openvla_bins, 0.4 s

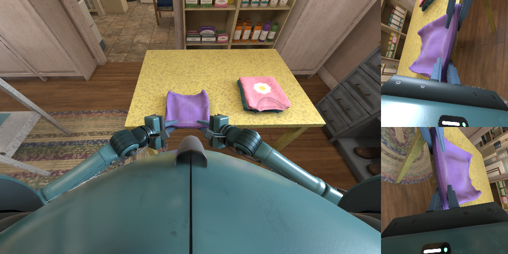R 41 -8 567, -58 -25 78, -1 -95 -30, 15. L -66 -8 561, 57 -26 78, 1 95 31, 13. Base. Head 0 56. Camera 1280, 0 -56 -83

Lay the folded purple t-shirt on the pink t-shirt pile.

128 128 128 127 127 128 14 128 128 128 128 128 128 9 128 128 128 128 128
